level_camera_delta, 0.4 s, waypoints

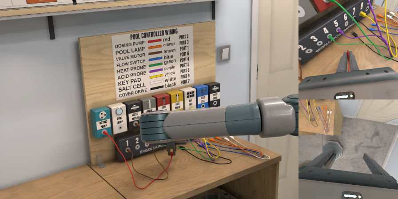R 765 223 1730, 0 100 0, 85 0 53, 128. L 62 742 1634, 4 76 64, 100 0 -7, 11. Base. Camera 783, -2 29 96, 100 5 0

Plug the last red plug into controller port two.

R499500500500500500500 L423452350500500500495 B500500500
